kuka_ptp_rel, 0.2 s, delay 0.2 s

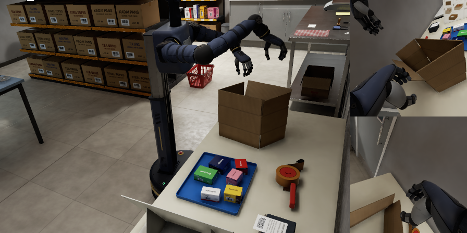R joints 100 38 -79 88 76 -75 37, 635 -141 1257, 2 4 -100, 96 27 3, 43, tips 15 18 124, 21 76 125, 4 76 125, -12 78 122, -27 79 109. L joints 63 33 -65 127 46 -80 45, 449 9 1097, 8 -6 -100, -77 63 -10, 40, tips 15 -21 124, 21 -75 125, 4 -76 125, -12 -77 122, -28 -79 109. Torso joints 799. Base. Camera 707 -1684 1786, -34 80 -49, 93 35 -9

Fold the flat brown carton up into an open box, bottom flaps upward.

R: PTP_REL {A1 0.24, A2 -1.43, A3 -2.29, A4 -1.39, A5 -4.43, A6 -4.99, A7 11.46}
R: GRIP(44.9)
L: PTP_REL {A1 1.55, A2 -6.39, A3 -2.41, A4 -2.88, A5 -0.73, A6 -2.11, A7 2.53}
L: GRIP(45.4)
SET_torso({t1 1.1})
